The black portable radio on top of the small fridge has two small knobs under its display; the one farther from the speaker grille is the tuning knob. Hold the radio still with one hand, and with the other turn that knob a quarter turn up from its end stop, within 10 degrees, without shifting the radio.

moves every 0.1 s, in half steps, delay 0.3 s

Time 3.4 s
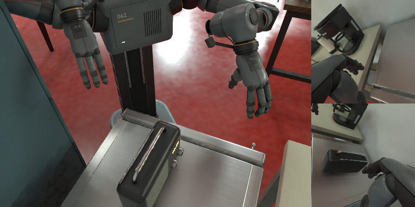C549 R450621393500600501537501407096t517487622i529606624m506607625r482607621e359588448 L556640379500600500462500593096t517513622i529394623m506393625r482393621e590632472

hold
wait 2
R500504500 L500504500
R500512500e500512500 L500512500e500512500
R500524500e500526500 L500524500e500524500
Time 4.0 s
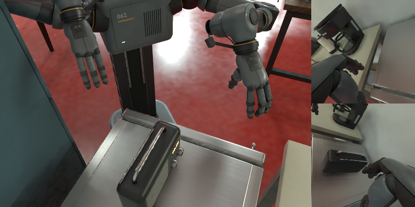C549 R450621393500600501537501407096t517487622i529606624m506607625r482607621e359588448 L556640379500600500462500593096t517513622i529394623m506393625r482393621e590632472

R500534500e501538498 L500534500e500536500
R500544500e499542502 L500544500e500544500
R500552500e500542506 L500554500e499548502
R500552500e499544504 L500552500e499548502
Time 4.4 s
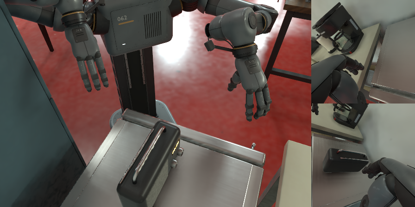C549 R450626393500600501537501407096t517487622i529606624m506607625r482607621e359593448 L556645379500600500462500593096t517513622i529394623m506393625r482393621e590637472

R500548500e499542502 L500546500e499546502
R500542500e500542500 L500540500e500542500
R499540502e500542500 L500540500e500540500
R499540502e500542500 L500542500e500542500
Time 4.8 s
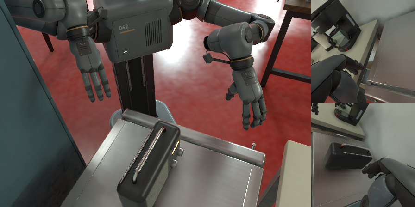C549 R450637393500600501537501407096t517487622i529606624m506607625r482607621e359602449 L556656379500600500462500593096t517513622i529394623m506393625r482393621e590647472

R500538500e500542500 L499540502e500542500
R500542500e500542500 L499542502e500542500
R500542500e501542498 L500540500e500540500
R500538500e501540498 L500538500e500540500
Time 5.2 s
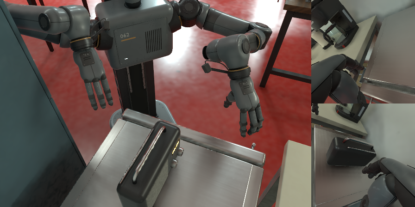C549 R450646393500600501537501407096t517487622i529606624m506607625r482607621e359611449 L556665379500600500462500593096t517513622i529394623m506393625r482393621e590656472

R500540500e500540500 L500540500e500540500
R500540500e500542500 L500540500e500540500
R500542500e500542500 L500542500e500542500
R500540500e500542500 L500540500e500542500
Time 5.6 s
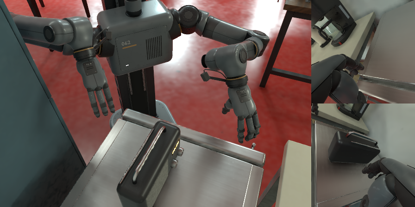C549 R450654393500600501537501407096t517487622i529606623m506607625r482607621e359618449 L556673379500600500462500593096t517513622i529394623m506393625r482393621e590662472

R500538500e501542498 L500538500e500542500
R500530500e499544496 L500530500e499536498
R499520502e500534494 L500520500e499526498
Re501516498
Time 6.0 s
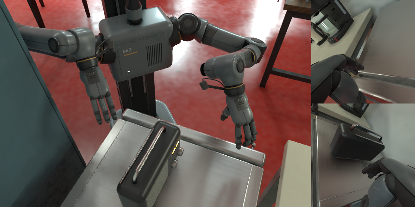C549 R450663393500600501537501407096t517487622i529606623m506607625r482607621e359627449 L556682379500600500462500593096t517513622i529394623m506393625r482393621e590671472

R500502500
hold
hold
hold
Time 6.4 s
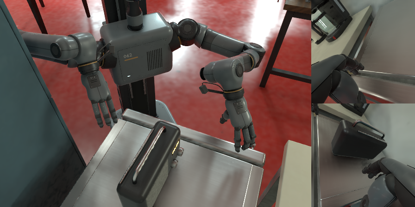C549 R450666393500600501537501407096t517487622i529606623m506607625r482607621e359634448 L556685379500600500462500593096t517513622i529394623m506393625r482393621e590677472

Re502492509 L500502500
Re506480524
Re512468541
Re518462549
Re524460555
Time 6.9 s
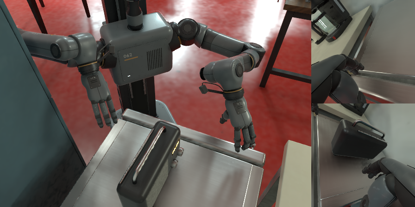C549 R450667393500600501537501407096t517487622i529606623m506607625r482607621e359631450 L556685379500600500462500593096t517513622i529394623m506393625r482393621e590677472

Re529460558
Re529464552
hold
hold
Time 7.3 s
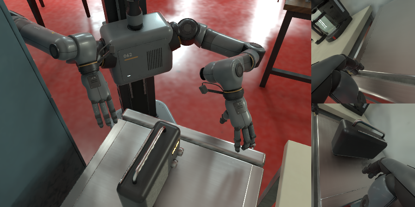C549 R450667393499600501537501407096t517487622i529606623m506607625r482607621e364623462 L556686379500600500462500593096t517513622i529394623m506393625r482393621e590677472

R500500500
hold
hold
hold
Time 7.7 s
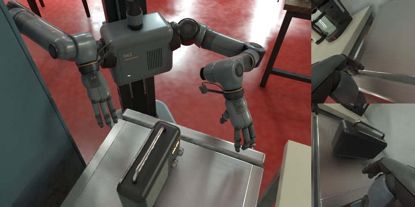C549 R450667393500600501537501407096t517487622i529606623m506607625r482607621e366621465 L556685379500600500462500593096t517513622i529394623m506393625r482393621e590677472

Lm500509501r500504501
Lm500534493r502523500
Lm500555472r505557482
Li500501500m500550457r505560457
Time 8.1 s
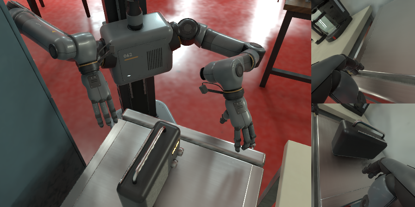C549 R450666393500600501537501407096t517487622i529606623m506607625r482607621e366621465 L556685379500600500462500593096t517513622i529394623m506395625r482394621e590677472

Lm500528462r503540451
hold
Lr500502487
Lm500501495r500501494
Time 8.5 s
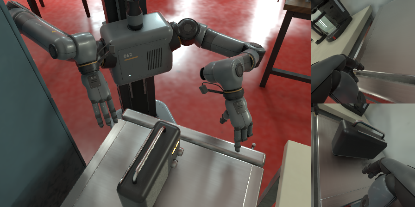C549 R450666393500600501537501407096t517487622i529606623m506607625r482607621e366621465 L556685379500600500462500593072t517513622i529395624m506454586r487459584e590677472

Rt501501500i500501500 Lr500499495
Rt524515503i501507497m500505499r500501500 Lm500500497
Rt552544495i502522487m500516496r499510496
Rt559573476i504531479m500532489r498520491
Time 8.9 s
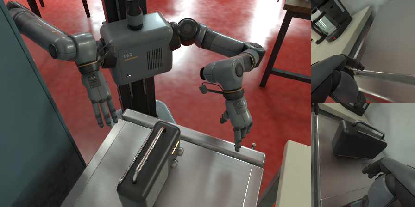C549 R450666393500600501537501407096t517488622i529606623m506607625r482607621e366621465 L556685379500600500462500593071t517513622i529395624m506456576r487461569e590677472

Rt531589457i503529477m500534485r497525486
Rt492578456i502517485m500528482r497525482
Rm500514487
Ri501505495m500507492r499510490
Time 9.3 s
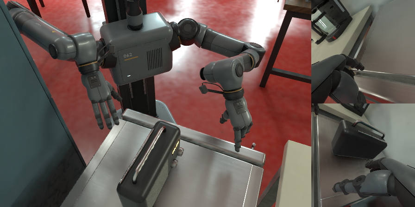C549 R450666393500600501537501407063t582555602i532632608m506638615r480626613e366621465 L556685379500600500462500593071t517513622i529395624m506456575r487459567e590677472

Rt490506498i501505494r499505495
R502498499 L497498497502498501500t500496501i499509501
R508494494496498499500 L484494489505492505500t500491502i499514502
R515490490494498498500t500500499e498502479 L474492480511484511500t500489501i499515501
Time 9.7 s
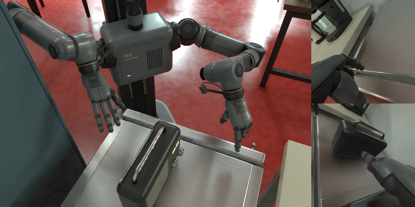C549 R450666393500600501537501407027t560602574i533640601m506652602r478643598e366621465 L556685379500600500462500593071t517513622i529395624m506456575r487459567e590677472

R523484486491498495500t499500500e494508463 L470490473520474518500t500488500i499513500e471474442
R529480479489496495500e494510453 L468490472527466524500t500488500i499511500e469452441
R534476476487496494500e499506450 L468488472528460526500t500488500i499512500e469440448
R537474473485496494500e505502454 L470488475528460526500t500486500i499511500e468440452
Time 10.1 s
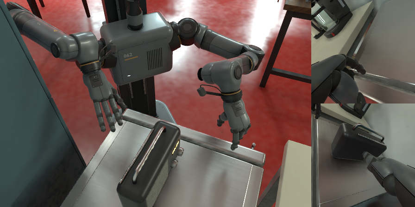C549 R452665391500600498538498407027t558603574i533640600m506653601r478644597e366621463 L552684377493600506455492589053t517503624i527410625m506456575r487459567e588676467

R539472473486496492500e511494468 L472488475528460525500t500488500i500505500e464442457
R539474473486496492500e519482484 L472490475528460525500t499500500i500502500e463444461
R539476471486496492500e524474494 L472492475528462526500t500493499i499511498m500500498r500500499e462448466
R541478472486494492500e525478491 L473492478528460526500t500501500i500502500m500500499r500501500e461452468
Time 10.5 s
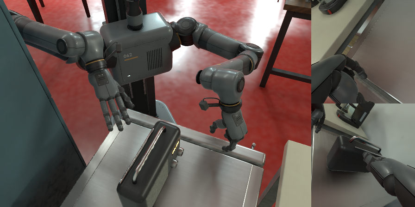C549 R461659385506599487540486410027t558603574i533640600m506653601r478644597e367621451 L544681371467592523434460564029t517486623i526425625m506456575r487459567e579662453

R541482472486494492500e523484486 L475492478527460524500t500496500e458458472
R542484470486496492500e524484482 L475492478527460524500m500500501e456460473
R542488468486496492500e526484480 L474494480528460525500t500497500e456466473
R544494471486494492500e528484481 L476494483528460525500r500499500e456482473
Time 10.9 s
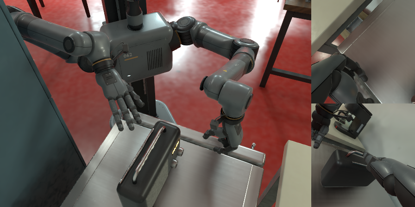C549 R470654378512597477543474413027t558603574i533640600m506653601r478644597e373616449 L537679366443578528430437533025t517484623i526428625m506456574r487460567e570651446

R543498471488494492500e529484479 L477496485528460525500
R544506469488496492500e531486478 L477496485528460525500
R544512469490496493500e534486476 L478498488528460525500
R541518472491494495500e534488476 L480500488527460522500
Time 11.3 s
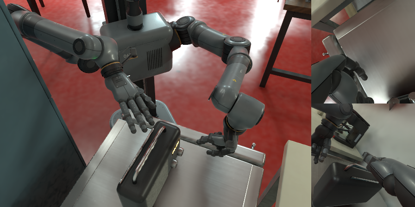C549 R479653371517593469544464418027t558603574i533640600m506653601r478644597e379612445 L530677362423559522439421497023t517481623i526427625m506456575r487460567e561647440

R536520477493496496500e530492475 L482500491529460523500
R531522479495496496500e525498476 L481500493528462525500
R526522482495496496500e519502476 L485500496523466521500
R520520487e515504477 L488500497520472516500
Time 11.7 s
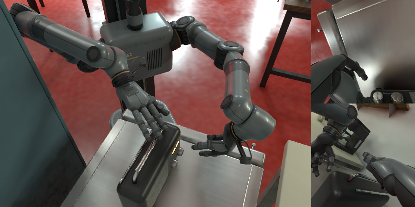C549 R488656365522590463546457422027t558603574i533640600m506653601r478644597e386610439 L525676359409541507459416464023t517481623i526427625m506456575r487459567e555649436

R515514492e511504482 L490500497515480513500
R508510494498500499500e508502488 L488500497508488508500
R503506497 L492500498503494503500
hold
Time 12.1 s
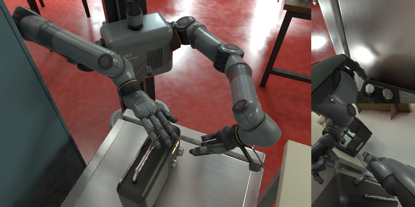C549 R493660362524589462547455424027t558603574i533640600m506653601r478644597e390610435 L522676357405529493480419445023t517481623i526427625m506456575r487459567e556652436

hold
hold
R500502500
R504508499
R507514498
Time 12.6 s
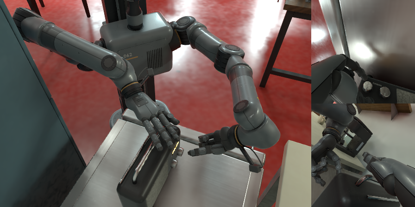C549 R493661362524589461546454424027t558603574i533640600m506653601r478644597e391610434 L521676357404528490483420443023t517481623i526427625m506456575r487459567e557652436

R504518499
R502518501
R500516500
R500514500
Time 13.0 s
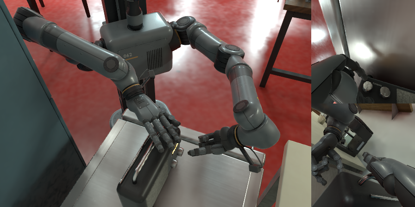C549 R494664361524589461547454424027t558603574i533640600m506653601r478644597e392610434 L522676357404528491483420443023t517481623i526427625m506456575r487459567e557652436

R500514500
R500514500i500503496
R500514500
R500512500
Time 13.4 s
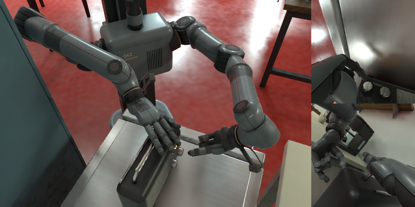C549 R494667361524589461547454424027t558603574i533640600m506653601r478644597e394609433 L521676357404528491482420443023t517481623i526427625m506456575r487459567e557652436

hold
hold
Ri500503496e493510490 L498512501
R500508500i500503495r500498502 L495522505
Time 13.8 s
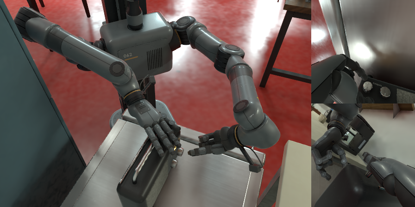C549 R494669361524589461547454424027t558603574i533640600m506653601r478645596e394609433 L521676357404528491482420443023t517481623i526427625m506456575r487459567e557652436

R498512499502500501500i500503495 L487526509
R500514500i500503495r500498503 L480522511
R500516500i500503495r500498503 L478518512
R498518499i500503495 L478508511
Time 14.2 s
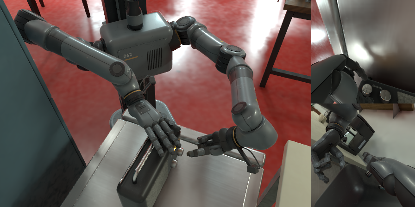C549 R494669361524589461547454425028t558603574i533641599m506653601r478645595e393610432 L520680358404528491482420443023t517481623i526427625m506456575r487459567e560654438

Ri500502494 L483504508
R500520500r501495506 L486500504t500498500i500503500
R500520500504500501500i500500497m500499501r501494507 L491500502t500495500i500505500
R500520500i500499501 L494500500i500505500
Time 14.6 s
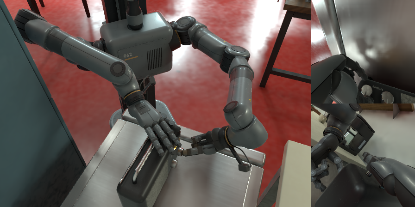C549 R494669361524588460547453425029t558603574i533643596m506653601r478647593e393610432 L515682360404528490482420443023t517481623i526427625m506456575r487459567e564656440

R500520500i500499503r501494507 Lt500496500i500505500
R500522500i500498504 Lt500496500i500505500
Ri500498503m500499502r501494507 Li500505500
Ri500500501 Lt500496500i500501500
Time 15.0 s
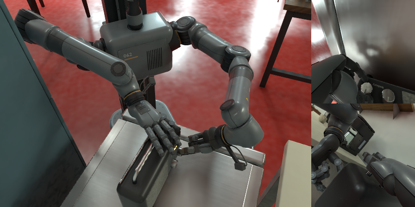C549 R494670361524588460547453425029t558603574i533643595m506653601r478646595e394610432 L514682361404528490482420443016t517477623i525432625m506456575r487459567e564657440

Rr501494507 Lt500496500
Rm500497504r501494508 Lt500501500i500503499
Rr501493508 Lt500495499i499509498m500500499r500500499
Rm500496504r501493508 Lt501489497i499515496m500500497r500500497
Rm500495505 Lt502485496i499518494
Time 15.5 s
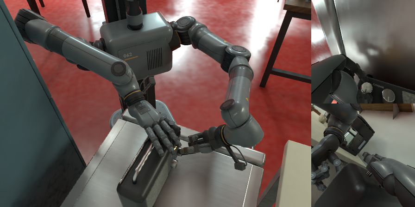C549 R494669361524588460547453425029t558603574i533642597m506655599r478645596e394610432 L514682361404528490482420443012t517473624i525433625m506456575r487459567e564657440

R498524501m500496503 L501502496m500500497r500500497
Rm500499500r501493508 Lt502485496m500500497r500500497
R500522500 Lm500500497r500500497
Rm500502499 Lm500500497r500500497
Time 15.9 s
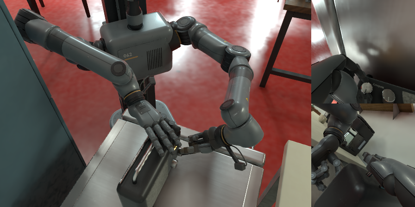C549 R494669361524588459547453425027t558603574i533642597m506651604r478645596e393610432 L514682361404528491482420443010t517472623i525436625m506456572r487459564e564657440

Rm500501499r501492509 Lm500500497r500500497
L501502496496504505500
L503504497491508510500m500500497r500499497
Rr501491510 L504504495484514514500
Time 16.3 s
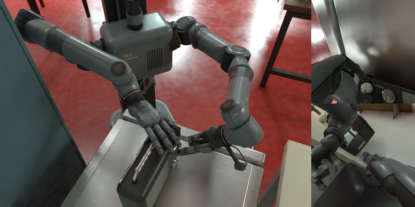C549 R494669361524588459547453425028t558603574i533642597m506653602r478645596e394610432 L514682361404528491482420443010t516472623i525436625m506456568r487459560e564657440

Rm500501500 L502506494476518518500m500500497
L502506494474520520500m500499498r500499499
L502504494474520520500
Rm500499501r501491510 L502504494474522518500
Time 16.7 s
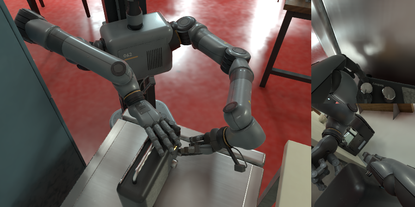C549 R494669361524588459547453426028t558603574i533642597m506652602r478645596e394610432 L514682361402518497486412454010t517472623i525436625m506456565r487458557e565660440

Rm500499501 L500504492472522517500
L500504492473522515500
L500504494471522515500
L500502494472522513500
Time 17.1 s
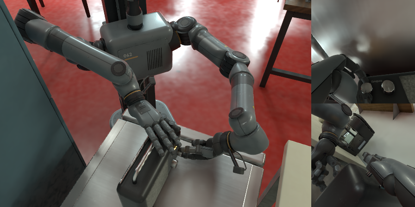C549 R494669361524588459547453426028t558603574i533642597m506653602r478645596e394610432 L514683360401505511492404474010t516472623i525436625m506455564r486458557e564663439

Rr501490510 L500502494472522511500
L500502494470522510500
L500502494468522510500
Rr501492509 L500500494469522508500
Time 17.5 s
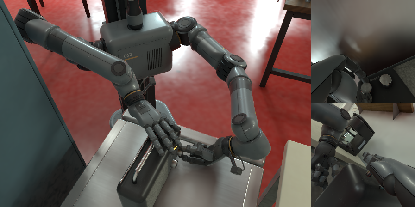C549 R494669361524588459547453426028t558603574i533642597m506653602r478645596e394610432 L514683360403500525498400493010t516472623i525436625m506455564r486458557e561665438

Rr501492509 L500500494469520506500
Rr501492508 L498500493467520505500
Rr501491509 L500500494467518507500
L499498496467516507500e512500503
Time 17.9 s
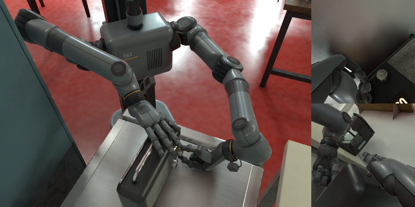C549 R494669361524588459547453426028t558603574i533642597m506653602r478644597e394610432 L514683360408502540505401516010t516472623i525436625m506455564r486458557e558665436

L499498496465514507500
L499498496465512507500
Rr501493508 L499498496464510509500
Rm500500499 L499500498464508509500t505485496
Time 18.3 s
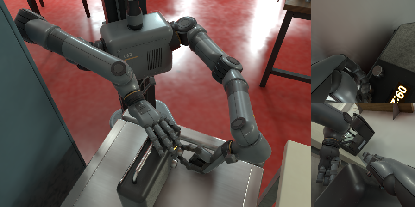C549 R494669361524588459547453426028t558603574i533642597m506653602r478642599e394610432 L514683359415511551514410542010t516472623i525436625m506455564r486458557e558665436

Rr501493507 L499500498462508508500
Rr501493508 L499498498462506508500
L499498498464506509500
Rm500499502r501493508 L499498498468504510500
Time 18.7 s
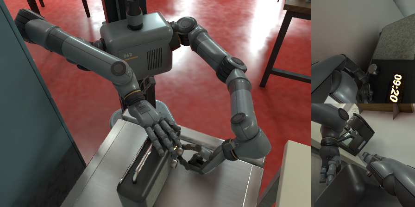C549 R494669361524588459547453426028t558603574i533642597m506652601r478644597e394610432 L514683359417520552522426563010t516472623i525436625m506455564r486458557e563670439

Rm500500501 L499500498473502509500
Rm500499502 L499500498482500505500
Rm500501500 L499500498493500502500
hold
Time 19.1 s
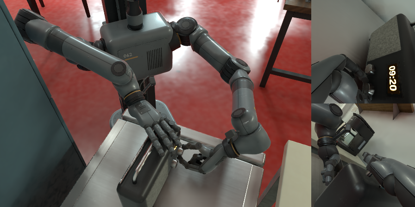C549 R494669361524588459547453426028t558603574i533642597m506653601r478645596e394610432 L514683359417528549528445579010t516472623i525437625m506455564r486458557e568675443

Rr501491510
Rm500499501
Rm500498502 L499500498495500503500
L499500498488500507500
Rm500499500 L501500498483500510500
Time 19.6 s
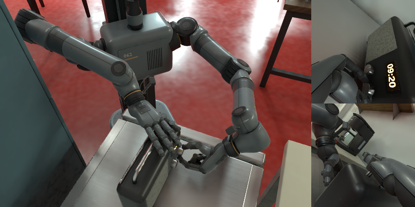C549 R494669361524588459547453425029t558603574i533642597m506654600r478645597e394610432 L514683359417529548529448581010t516472623i525437625m506455564r486458557e569676444

L501500498481500509500e513514514
L501500498488500507500
hold
L499500498499500502500
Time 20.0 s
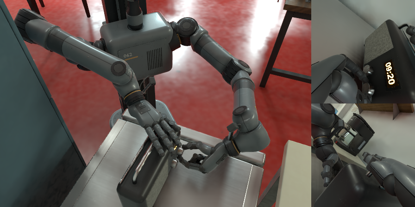C549 R494669361524588459547453426028t558603574i533642597m506652602r478645596e394610432 L514683359415529545531460586010t516472623i525437625m506455564r486458557e571679447

hold
hold
Lt502492498i499508498
Rr501490510 Lt500501500i500501500
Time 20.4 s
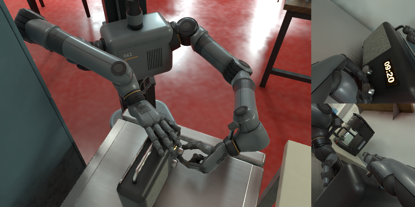C549 R494669361524588459547453426028t558603574i533642597m506652601r478645596e394610432 L514683359415529544532462587010t516473623i525437625m506455564r486458557e572679447

Li500499500
Lt500501500i500498500
L500502500t500501500i500498500
Rr501492509 Lt500502500i500497500
Lt501503500
Rr501492508 Lt501502500i500498500m500500502r500501502
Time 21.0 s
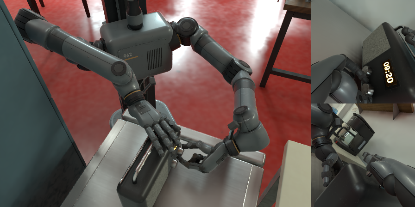C549 R494669361524588459547453426028t558603574i533642597m506652601r478643598e394610432 L514683359415529544532462587013t516475623i525435625m506455564r486458557e571679447

Rr501491509 Li500498500m500501505r500501505
Lm500501505r500501505
Rm500499502r501492508 Lm500501504r500501504
L502502499
L507502496
